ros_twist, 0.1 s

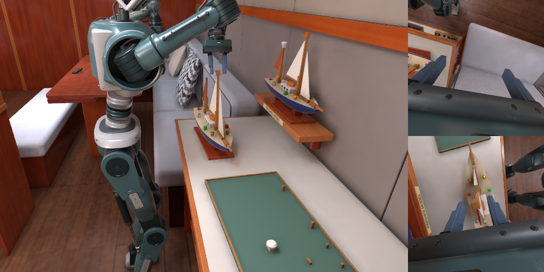R 380 -12 351, 0 -31 -95, -100 0 0, 42. L 174 458 360, 1 -1 -100, 0 100 -1, 110. Base. Camera 49 -1125 629, 22 87 -44, 97 -23 2

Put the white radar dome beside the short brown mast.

right_twist: {linear: {x: -0.003, y: 0.001, z: 0.055}, angular: {x: 0.00, y: 0.00, z: 0.00}}
right_gripper: {position: 0.042}
left_twist: {linear: {x: 0.000, y: 0.000, z: 0.000}, angular: {x: 0.00, y: 0.00, z: 0.00}}
left_gripper: {position: 0.110}
cmd_vel: {linear: {x: 0.000, y: 0.000}, angular: {z: 0.00}}
